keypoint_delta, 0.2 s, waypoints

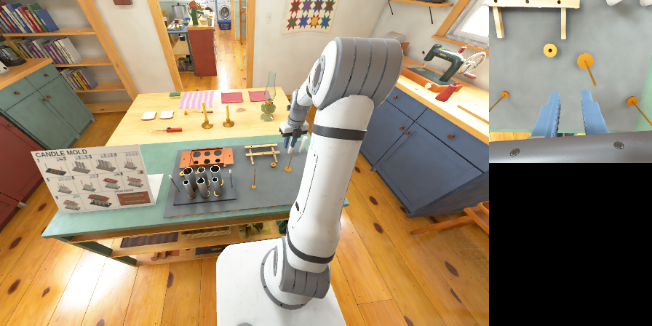R 210 531 574, -1 100 0, 98 1 21, 24. Base. Head -7 49. Camera 739, 0 75 66, 100 0 0

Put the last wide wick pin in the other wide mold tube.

R528507507502501501502500500 B500500500 E501500
